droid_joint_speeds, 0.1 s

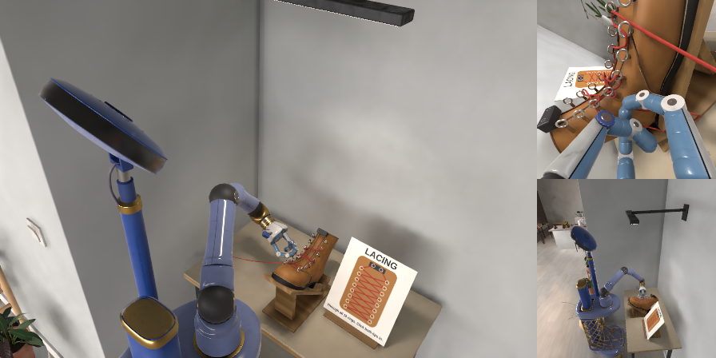R joints -40 58 -18 84 -39 86 -42, 506 23 986, -10 -92 -37, 0 37 -93, 12, tips 0 27 98, 12 -4 133, 0 -1 130. Torso joints 584. Base. Camera -517 -618 2174, 65 50 -57, 62 -79 2

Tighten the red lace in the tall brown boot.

[0.00, -0.07, 0.02, 0.06, -0.02, -0.05, -0.04, 0.91, 0.000, 0.000, 0.000, 0.000, 0.000, 0.000, 0.000, 0.000, 0.000, 0.001, 0.000, 0.000, 0.00]
